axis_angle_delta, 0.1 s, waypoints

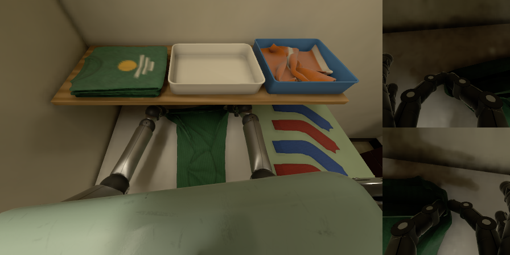R 680 -327 810, 67 -2 -74, 8 -99 10, 0, tips 0 -9 146, 23 78 145, 0 8 148, -23 78 145. L 702 124 807, 67 -6 -74, -21 -97 -11, 0, tips 0 7 144, 23 -78 145, 0 -4 148, -23 -78 146. Base. Head -6 59. Camera 122 -8 1511, 51 -6 -86, -11 -99 0

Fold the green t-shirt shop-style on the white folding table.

right position: 0.1 0.1 -0.5; rotation: -0.77 0.61 0.20 0.7; gripper: 0.1; thumb: 0.0 3.5 -2.4; index: 0.0 0.0 0.0; middle: 0.0 -4.9 -4.0; ring: 0.0 0.0 0.0
left position: 0.2 -0.2 -0.5; rotation: -0.05 0.64 0.77 1.4; gripper: 0.0; thumb: 0.0 -1.4 -0.6; index: 0.0 0.0 -0.1; middle: 0.0 2.7 -1.6; ring: 0.0 0.2 0.0
base: 0.0 0.0 0.0
